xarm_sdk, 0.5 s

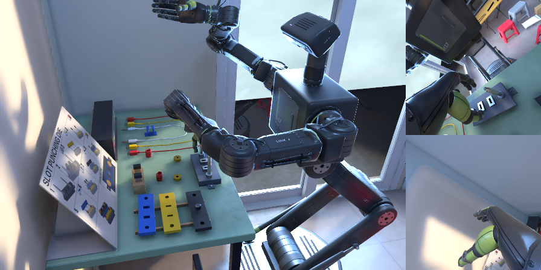R 468 -206 565, 84 51 17, 51 -86 2, 96, tips 15 -12 123, 21 106 124, 4 106 125, -13 107 122, -28 104 102. L 375 -19 119, 2 -14 -99, 100 4 1, 59, tips 15 -10 124, 24 -84 126, 6 -84 125, -10 -40 62, -22 -40 55. Camera 608 1001 815, -18 -83 -52, -98 21 0
right.set_servo_cartesian([468.3, -206.4, 564.6, 5.8, -80.0, -155.0])
right.set_gripper_position(850)
right.move_thumb(15.0, -12.0, 123.1)
right.move_index(21.1, 105.6, 124.2)
right.move_middle(4.0, 106.3, 125.3)
right.move_ring(-12.5, 106.7, 121.6)
right.move_little(-28.1, 104.4, 102.2)
left.set_servo_cartesian([374.6, -19.2, 119.2, 179.4, 8.1, 92.2])
left.set_gripper_position(519)
left.move_thumb(14.9, -10.0, 124.5)
left.move_index(24.2, -83.6, 125.8)
left.move_middle(6.1, -83.6, 125.2)
left.move_ring(-9.9, -40.3, 61.6)
left.move_little(-21.8, -39.9, 55.2)

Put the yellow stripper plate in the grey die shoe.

right.set_servo_cartesian([468.7, -205.8, 564.1, 6.3, -80.0, -155.4])
left.set_servo_cartesian([405.0, 17.3, 156.2, 179.8, 11.7, 127.3])
left.set_gripper_position(531)
left.move_thumb(15.0, -9.5, 124.4)
left.move_index(24.2, -83.9, 125.8)
left.move_middle(6.0, -84.7, 125.1)
left.move_ring(-9.8, -40.1, 65.5)
left.move_little(-20.8, -38.8, 59.2)
